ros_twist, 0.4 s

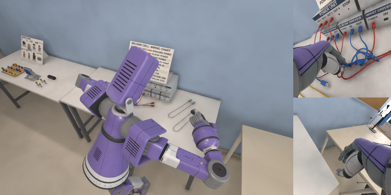R 467 -307 192, 7 6 -100, 78 -62 2, 25, tips 15 27 124, 24 67 125, 7 66 125, -10 41 66. L 343 404 55, 2 2 -100, -58 -82 -3, 0, tips 16 -44 124, 23 -52 125, 7 -49 125, -10 -41 57. Base. Camera -219 -502 1113, 48 54 -69, 72 -69 -3

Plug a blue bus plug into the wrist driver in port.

right_twist: {linear: {x: 0.000, y: 0.000, z: 0.000}, angular: {x: 0.00, y: 0.00, z: 0.00}}
right_gripper: {position: 0.026}
right_thumb: {thumb_x: 0.000, thumb_y: 0.000, thumb_z: 0.000}
right_index: {index_x: 0.000, index_y: 0.000, index_z: 0.000}
right_middle: {middle_x: 0.000, middle_y: 0.000, middle_z: 0.000}
right_ring: {ring_x: 0.000, ring_y: 0.000, ring_z: 0.000}
left_twist: {linear: {x: -0.011, y: 0.015, z: 0.016}, angular: {x: -0.01, y: 0.00, z: 0.00}}
left_gripper: {position: 0.000}
left_thumb: {thumb_x: 0.000, thumb_y: 0.000, thumb_z: 0.000}
left_index: {index_x: 0.000, index_y: 0.000, index_z: 0.000}
left_middle: {middle_x: 0.000, middle_y: 0.000, middle_z: 0.000}
left_ring: {ring_x: -0.003, ring_y: -0.004, ring_z: -0.005}
cmd_vel: {linear: {x: 0.000, y: 0.000}, angular: {z: 0.000}}
